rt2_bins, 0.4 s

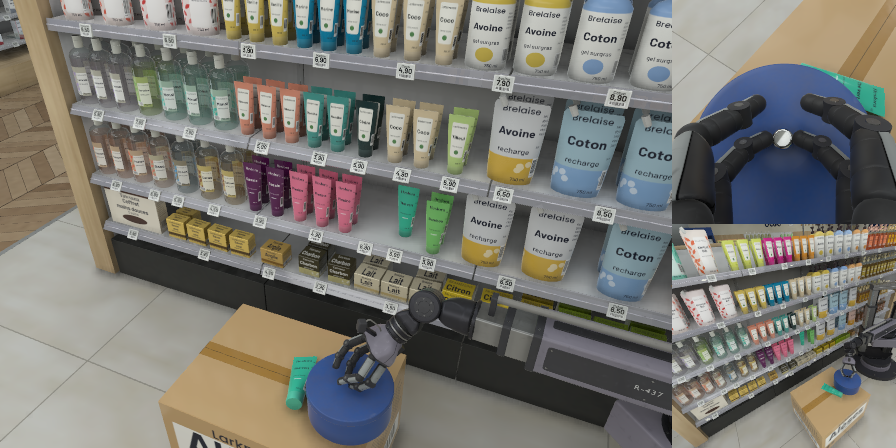R 602 -432 418, 71 -11 -70, -16 -99 -1, 29, tips 18 -23 147, 18 22 146, -18 15 144, -18 -19 145. Camera 916 318 1353, -30 -78 -55, -93 36 0

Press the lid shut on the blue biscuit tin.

0 128 128 128 128 128 128 196 128 128 128 128 128 128 128 120 125 128 136 126
